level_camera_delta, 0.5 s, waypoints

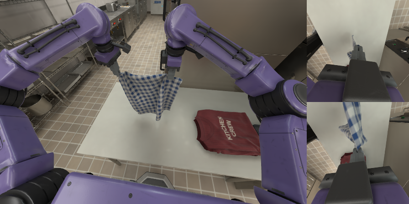R 82 288 401, 3 98 18, 12 -18 98, 2. L -180 289 434, 2 99 17, 38 -17 91, 2. Base. Head 8 50. Camera 691, 0 77 64, 100 0 0

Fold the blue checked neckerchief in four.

R509491499500500500503 L491491502500499499498 B500500500
